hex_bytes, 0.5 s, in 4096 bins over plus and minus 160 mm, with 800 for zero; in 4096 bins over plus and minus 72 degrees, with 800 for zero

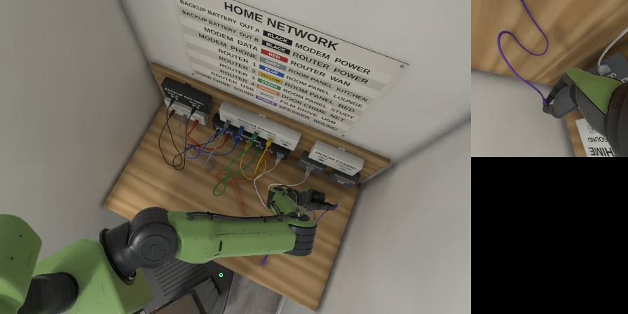R 336 1142 185, 96 -3 -26, 16 84 52, 0, tips 16 37 124, 16 57 126, 6 45 63, -10 43 55. Base. Camera 2063, -1 95 31, 100 1 0

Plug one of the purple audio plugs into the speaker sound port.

775A5990C5AF62E5F4FF580282A7F280D7E77E6800800800800800800800800800
